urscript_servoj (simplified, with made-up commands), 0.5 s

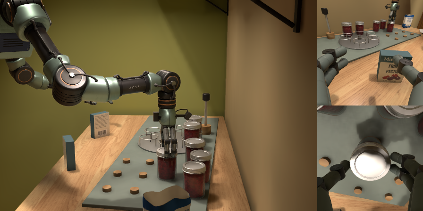R joints 7 45 83 45 -92 106, 441 -513 116, -1 0 -100, -35 -94 0, 68, tips 0 -43 145, 12 42 146, -12 42 146. L joints 15 19 56 -78 87 163, 511 176 144, 19 -97 -12, -98 -20 0, 79, tips 0 49 146, 12 -47 146, -12 -47 147. Torso joints 932. Base. Camera -283 -1656 587, 50 83 -23, 85 -52 -1
right: servoj([0.1186, 0.7896, 1.4561, 0.7808, -1.6113, 1.8514])
right: rq_move(117)
right: set_thumb([0.000, -0.043, 0.145])
right: set_index([0.012, 0.042, 0.146])
right: set_middle([-0.012, 0.042, 0.146])
left: servoj([0.2638, 0.3255, 0.9717, -1.3576, 1.5271, 2.8375])
left: rq_move(95)
left: set_thumb([0.000, 0.049, 0.146])
left: set_index([0.012, -0.047, 0.146])
left: set_middle([-0.012, -0.047, 0.147])
set_torso([0.932])
set_base([0.000, 0.000, 0.0000])

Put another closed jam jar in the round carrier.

right: servoj([0.1175, 0.8126, 1.4902, 0.8050, -1.6353, 1.8742])
right: rq_move(156)
right: set_thumb([0.000, -0.017, 0.140])
right: set_index([0.012, 0.021, 0.144])
right: set_middle([-0.012, 0.021, 0.144])
left: servoj([0.2630, 0.3259, 0.9726, -1.3570, 1.5271, 2.8375])
left: set_index([0.012, -0.048, 0.146])
left: set_middle([-0.012, -0.048, 0.146])
set_base([0.000, 0.000, -0.0001])
